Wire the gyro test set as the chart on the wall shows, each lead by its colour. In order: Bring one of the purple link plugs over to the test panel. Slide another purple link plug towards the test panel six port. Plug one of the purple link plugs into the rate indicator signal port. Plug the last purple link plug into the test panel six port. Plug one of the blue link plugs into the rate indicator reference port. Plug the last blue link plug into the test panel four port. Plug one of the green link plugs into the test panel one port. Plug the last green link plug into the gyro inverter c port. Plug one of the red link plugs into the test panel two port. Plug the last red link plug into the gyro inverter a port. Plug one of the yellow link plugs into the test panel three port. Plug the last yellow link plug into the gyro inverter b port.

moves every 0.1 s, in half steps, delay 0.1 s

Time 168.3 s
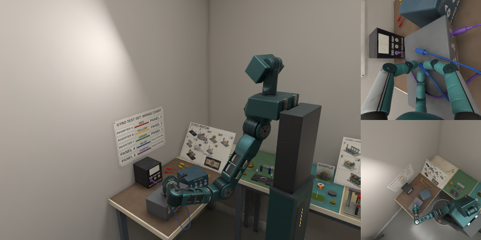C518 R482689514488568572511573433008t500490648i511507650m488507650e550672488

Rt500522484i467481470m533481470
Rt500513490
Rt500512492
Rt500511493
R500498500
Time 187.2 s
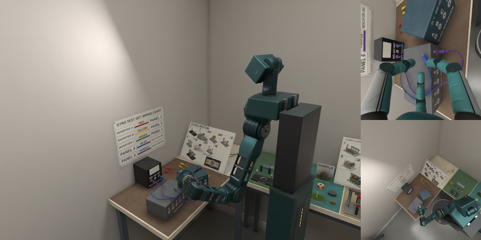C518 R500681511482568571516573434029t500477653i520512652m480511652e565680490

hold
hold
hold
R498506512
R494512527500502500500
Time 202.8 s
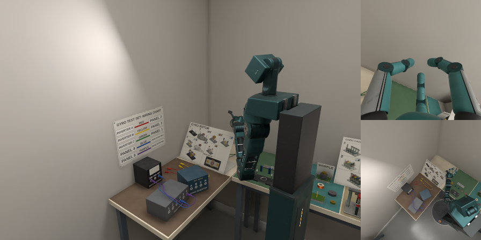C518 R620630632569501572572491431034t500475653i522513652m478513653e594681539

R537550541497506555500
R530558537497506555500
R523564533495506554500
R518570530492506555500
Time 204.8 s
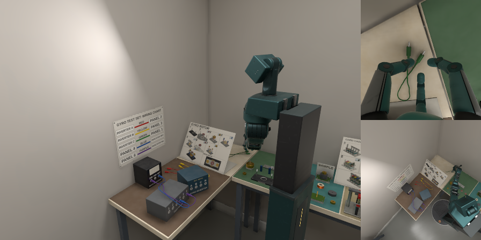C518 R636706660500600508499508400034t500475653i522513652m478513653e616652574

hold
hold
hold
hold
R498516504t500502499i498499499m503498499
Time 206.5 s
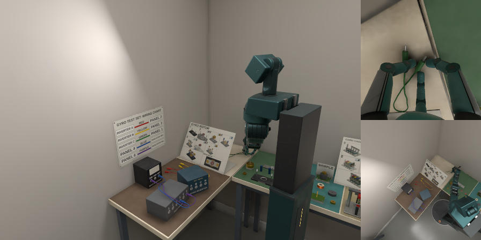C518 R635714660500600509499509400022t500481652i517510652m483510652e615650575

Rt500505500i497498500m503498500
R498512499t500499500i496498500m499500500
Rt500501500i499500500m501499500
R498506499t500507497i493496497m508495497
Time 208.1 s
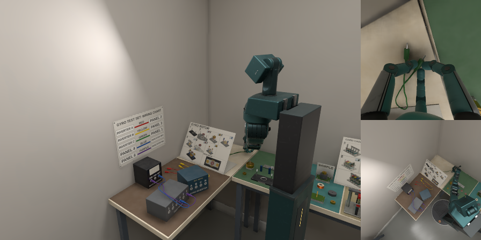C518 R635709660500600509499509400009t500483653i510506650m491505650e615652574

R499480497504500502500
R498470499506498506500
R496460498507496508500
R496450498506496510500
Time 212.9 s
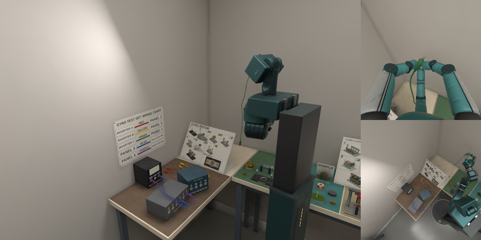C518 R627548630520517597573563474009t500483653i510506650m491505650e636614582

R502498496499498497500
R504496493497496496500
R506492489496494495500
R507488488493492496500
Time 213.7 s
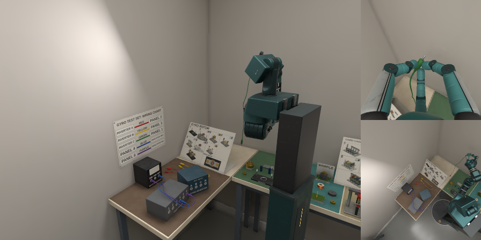C518 R629546626510525596580556478009t500483653i510506650m491505650e647605576

R487482457483472493500
R478480445482470492500
R467478432481468489500
R457476424483466486500
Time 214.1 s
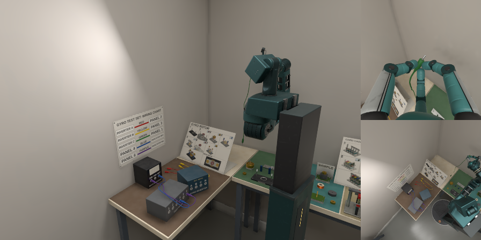C518 R624542614489539592587547490009t500483653i510506650m491505650e655592568

R446478420485464485500
R435480423486462483500
R425484429487462482500
R418488434490462481500
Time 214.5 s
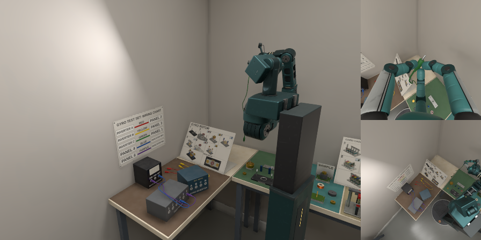C518 R613538599474548583592538507009t500483653i510506650m491505650e656579564

R410494439495462479500
R406498444499462481500
R404500450501460482500
R406500455501458485500
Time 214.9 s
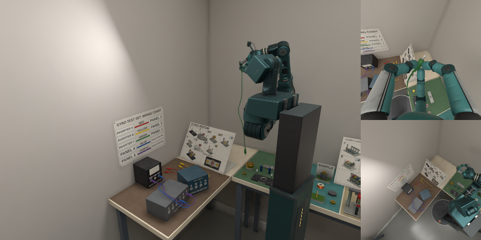C518 R593537586460556573592524532009t500483653i510506650m491505650e647570568

R405500461504458489500
R406500464505456491500
R408498468502454496500
R411496471497452501500
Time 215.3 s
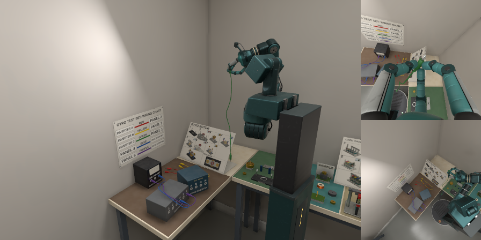C518 R572537577444558559579516560009t500483653i510506650m491505650e629567579

R410494478494454506500
R409496482491458509500
R407498487489462512500
R405500491488468514500
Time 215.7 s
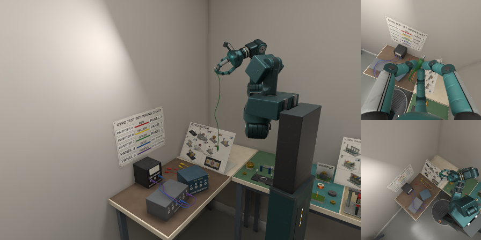C518 R550536571424557531551524582009t500483653i510506650m491505650e606571587

R406502492485474515500
R413504493484478512500
R419506494484482512500
R426506494487486511500
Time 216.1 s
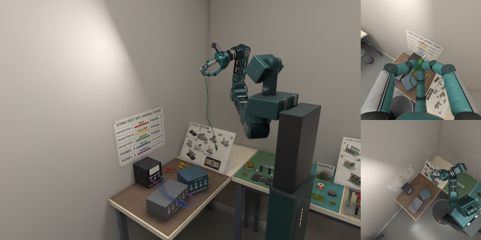C518 R531537569415552512534537586009t500483653i510506650m491505650e584579590

R434508496488492509500
R442508498488496509500
R451506498491498509500
R459504500494502511500
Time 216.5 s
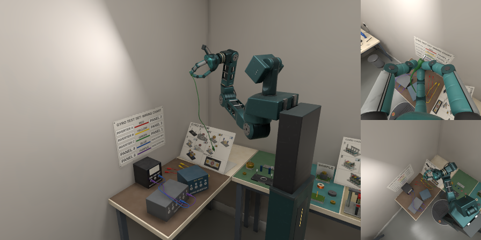C518 R518538569412547504528546584009t500483653i510506650m491505650e571585589

R470504501495504509500
R479502500498504508500
hold
R497500501
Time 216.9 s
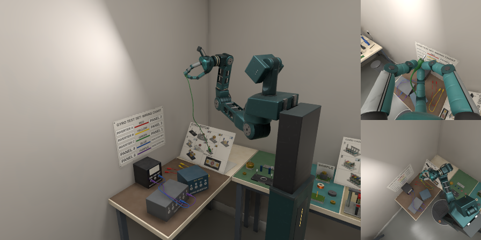C518 R513539569409542505527549583009t500483653i510506650m491505650e567589588

hold
hold
hold
hold
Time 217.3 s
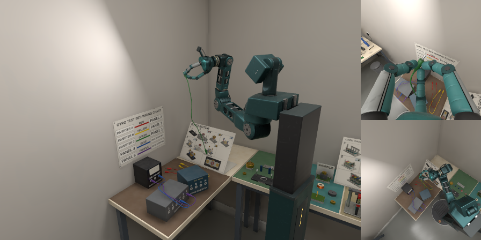C518 R513539569409542505527549583009t500483653i510506650m491505650e567589588

hold
hold
hold
hold
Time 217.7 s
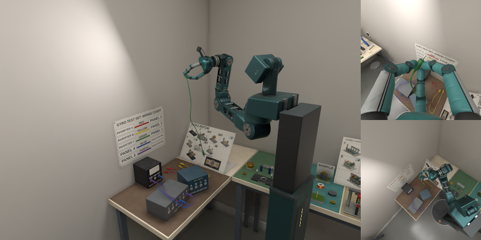C518 R513539569409542505527549583009t500483653i510506650m491505650e567589588

hold
hold
hold
hold
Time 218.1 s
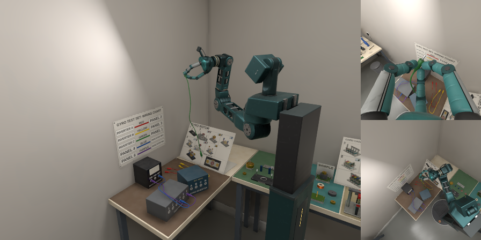C518 R513539569409542505527549583009t500483653i510506650m491505650e567589588

hold
hold
hold
hold
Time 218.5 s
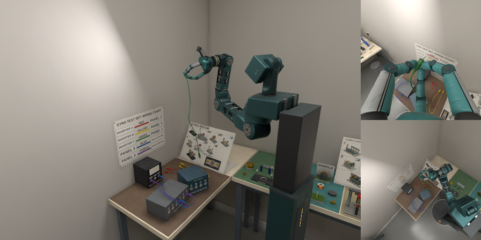C518 R513539569409542505527549583009t500483653i510506650m491505650e567589588

hold
hold
hold
hold
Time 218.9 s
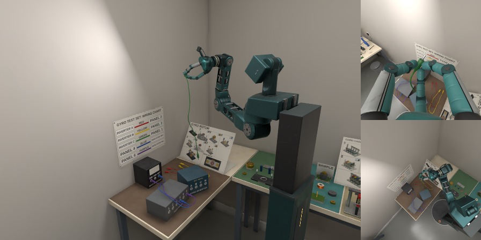C518 R513539569409542505527549583009t500483653i510506650m491505650e567589588

hold
hold
hold
hold
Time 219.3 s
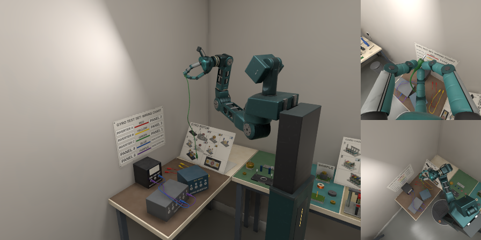C518 R513539569409542505527549583009t500483653i510506650m491505650e567589588

hold
hold
hold
hold
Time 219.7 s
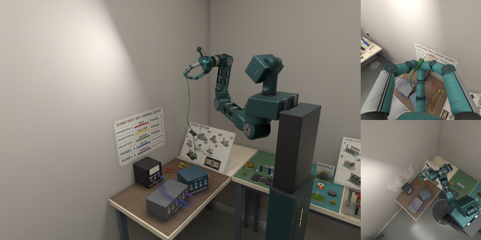C518 R513539569409542505527549583009t500483653i510506650m491505650e567589588

hold
hold
hold
hold
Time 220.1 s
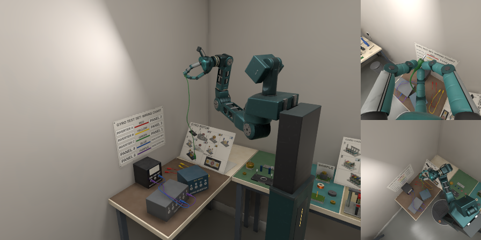C518 R513539569409542505527549583009t500483653i510506650m491505650e567589588

hold
hold
hold
hold
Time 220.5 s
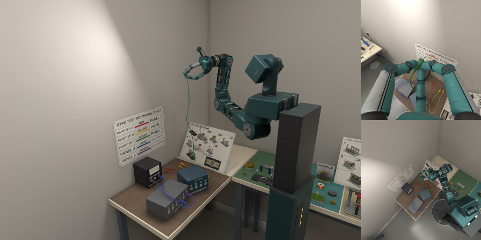C518 R513539569409542505527549583009t500483653i510506650m491505650e567589588

hold
hold
hold
hold
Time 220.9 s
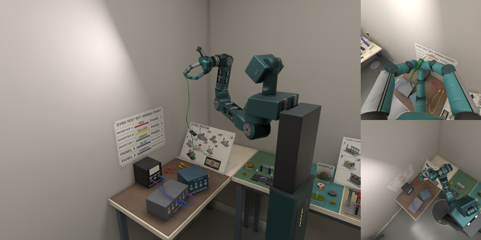C518 R513539569409542505527549583009t500483653i510506650m491505650e567589588

hold
hold
hold
hold
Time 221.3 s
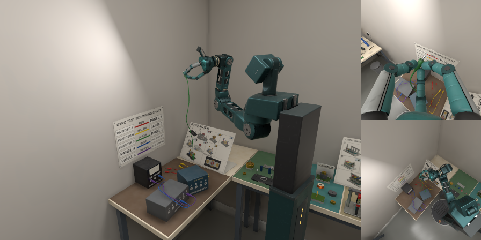C518 R513539569409542505527549583009t500483653i510506650m491505650e567589588

hold
hold
hold
hold
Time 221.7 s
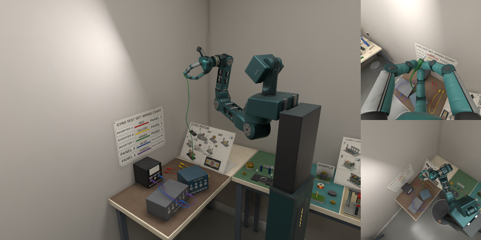C518 R513539569409542505527549583009t500483653i510506650m491505650e567589588

hold
hold
hold
hold
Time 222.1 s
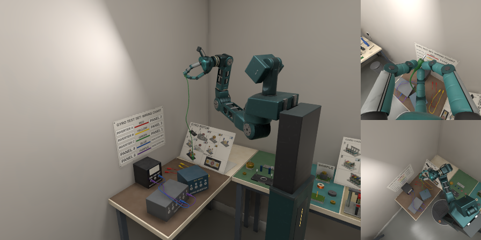C518 R513539569409542505527549583009t500483653i510506650m491505650e567589588

hold
R496508500
R489516499
R482524499
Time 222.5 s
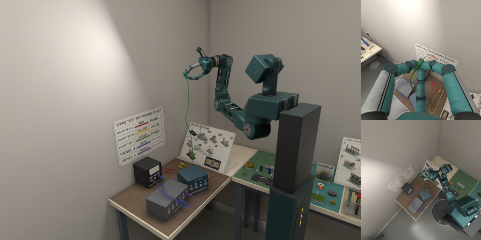C518 R512541569409542505527549583009t500483653i510506650m491505650e566591588

R479528500
R481530501
R484528500
R488524500
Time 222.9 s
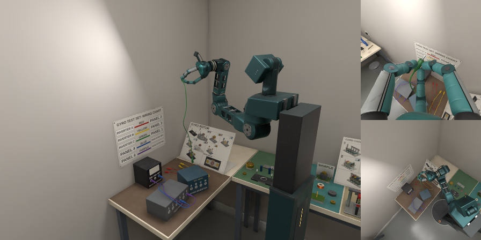C518 R508547569409542505527549583009t500483653i510506650m491505650e562597587

R494520499
R500516491
R509514480
R513510468
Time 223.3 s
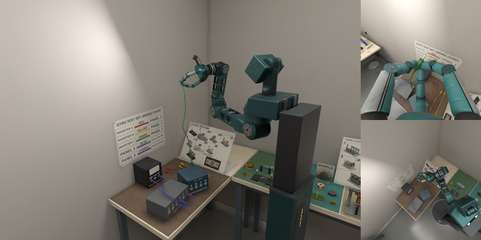C518 R508551566409542505527549583009t500483653i510506650m491505650e561600587

R518508460
R520508452
R520510447
R521516445
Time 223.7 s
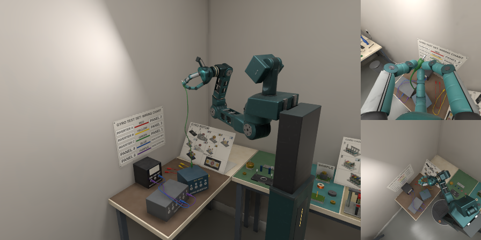C518 R511552557409542505527549583009t500483653i510506650m491505650e561600587

R521518450499498497500
R512516466497496496500
R501510485497494496500
R496510495497492494500
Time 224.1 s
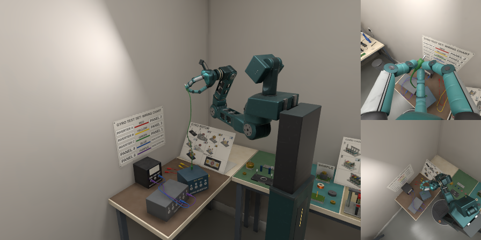C518 R514556550410543503526550583009t500483653i510506650m491505650e560600587

R495512497496488491500
R493516496495484488500
R491518495494482485500
R490520492493478484500
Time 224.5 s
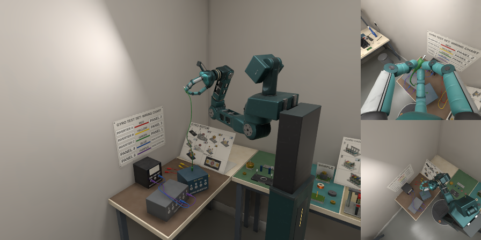C518 R513560548415552490521551584009t500483653i510506650m491505650e558602586

R490524490490474485500
R489532487488472484500
R490540485488470484500
R492546482488470484500
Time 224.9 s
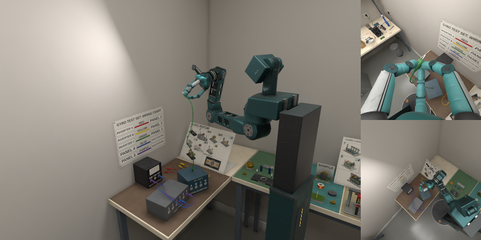C518 R511567545426559468509556582009t500483653i510506650m491505650e553608583

R494552478485470485500
R495560477484470487500
R495568477483472489500
R494574474484476487500
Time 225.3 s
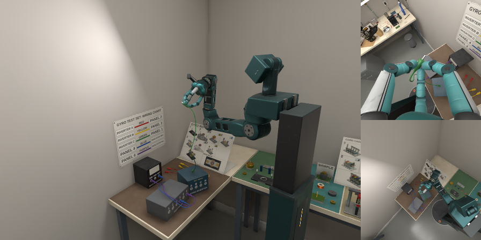C518 R510581539440560447498565576009t500483653i510506650m491505650e549621578

R493580471484480487500
R493586467484484484500
R492590464485488482500
R491596458487494482500
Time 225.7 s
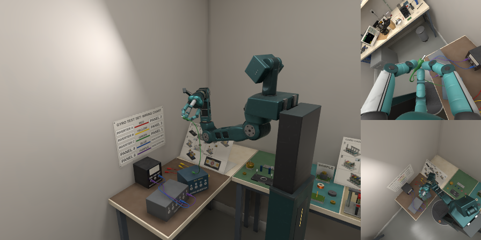C518 R509597533452559435497573568009t500483653i510506650m491505650e547639568

R490600456490498481500
R489600453493502480500
R487600454495504479500
R483600452499508477500
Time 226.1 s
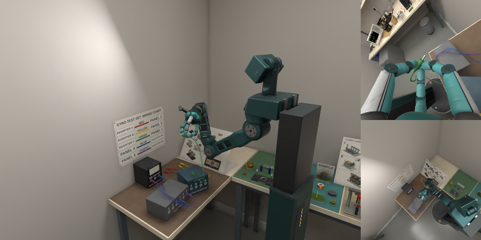C518 R506621521462562432511576564009t500483653i510506650m491505650e549657555

R477600451503512474500
R474598452507514474500
R472598455511516472500
R473596462515520472500
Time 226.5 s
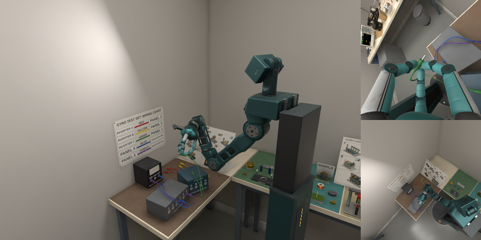C518 R501640513467571438530570565009t500483653i510506650m491505650e552669540

R471594470522522473500
R471590482525524475500
R469584490528524474500
R470578501530524475500
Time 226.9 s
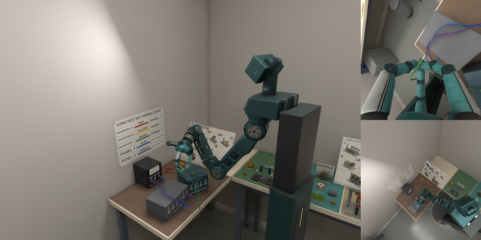C518 R494662509476588459556547569009t500483653i510506650m491505650e553673529

R469572510530524478500
R473564515528522481500
R477558517528518481500
R481552517526514482500
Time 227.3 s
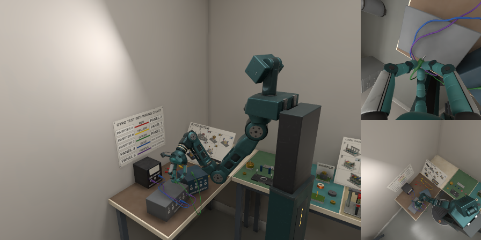C518 R489676512486597481571523567009t500483653i510506650m491505650e552674522

R483546518523512483500
R485540519520508484500
R488534518518506485500
R490528518513504489500
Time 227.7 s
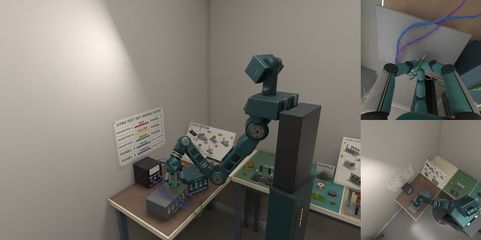C518 R487685517497600495576505564009t500483653i510506650m491505650e549673519

R491522516509502491500
R491518513506500494500
R492514510
R496508507
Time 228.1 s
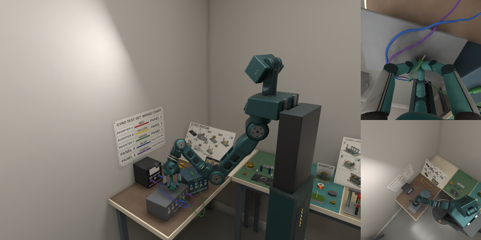C518 R485688519501600499577500564009t500483653i510506650m491505650e548672519

hold
hold
R500500500
hold
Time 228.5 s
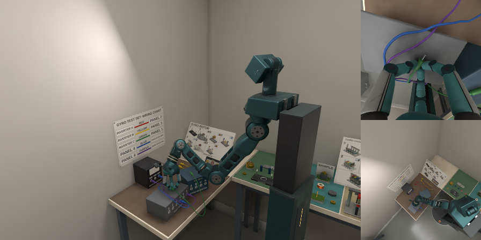C518 R485689519501600499577500564009t500483653i510506650m491505650e548673519

Rt500504498i501501500m500500499
Rt500502499i503502501m497502501
Rt500494500i510506502m490506502
R500502500t500491499i512507502m488507502
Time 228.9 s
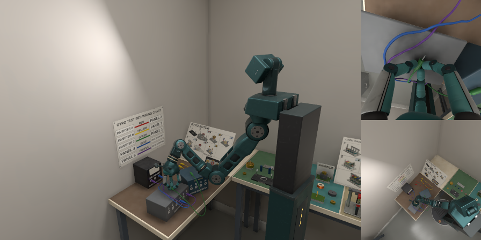C518 R485689519501600499577500564014t500482653i513507651m488507651e548673519

Rt500490500i512507502m488507502
Rt500496500i505503501m494503501
Rm498501500
R500498500
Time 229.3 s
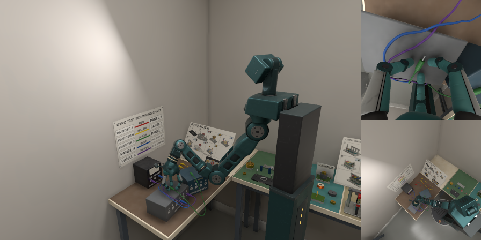C518 R485689519501600499577500564035t500474652i523513653m478513653e548673519

R500488500
R500474500
R500456500
R500446500
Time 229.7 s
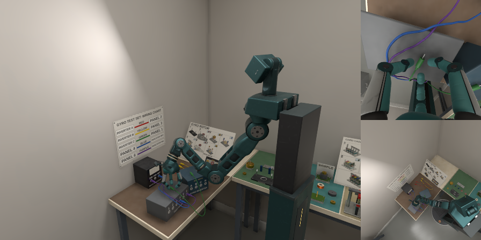C518 R485682519500600499577501564035t500474652i522513653m478513652e546671520

R498460499
R500484500501502498500
hold
hold
